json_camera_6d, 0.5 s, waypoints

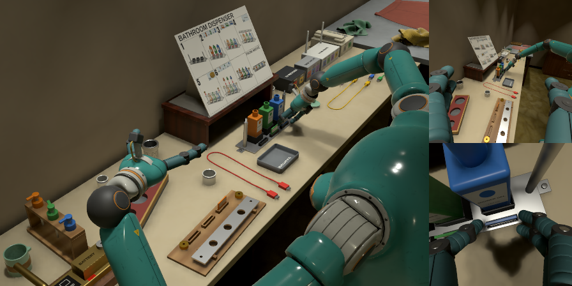R 274 -87 1857, -40 54 74, 74 -28 61, 49, tips 0 -34 145, 12 34 147, -12 31 147. L -98 2 1005, 34 -45 83, 94 14 -31, 126, tips 0 75 145, 12 -74 147, -12 -74 147. Base. Camera 969, 0 -84 -54
{"right": {"position": [0.274, -0.087, 1.857], "rotation": [-0.539, -0.791, 0.289, 0.743, -0.284, 0.607], "gripper": 0.049, "thumb": [0.000, -0.034, 0.145], "index": [0.012, 0.034, 0.147], "middle": [-0.012, 0.031, 0.147]}, "left": {"position": [-0.098, 0.002, 1.005], "rotation": [-0.021, -0.882, -0.471, 0.941, 0.142, -0.307], "gripper": 0.126, "thumb": [0.000, 0.075, 0.145], "index": [0.012, -0.074, 0.147], "middle": [-0.012, -0.074, 0.147]}, "base": [0.000, 0.000, 0.000]}

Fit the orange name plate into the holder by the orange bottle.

{"right": {"position": [0.280, -0.096, 1.845], "rotation": [-0.538, -0.791, 0.289, 0.743, -0.284, 0.607], "gripper": 0.051, "thumb": [0.000, -0.035, 0.145], "index": [0.012, 0.033, 0.147], "middle": [-0.012, 0.033, 0.146]}, "left": {"position": [-0.098, 0.002, 1.005], "rotation": [-0.021, -0.882, -0.471, 0.941, 0.142, -0.307], "gripper": 0.126, "thumb": [0.000, 0.075, 0.145], "index": [0.012, -0.074, 0.147], "middle": [-0.012, -0.074, 0.147]}, "base": [0.000, 0.000, 0.000]}
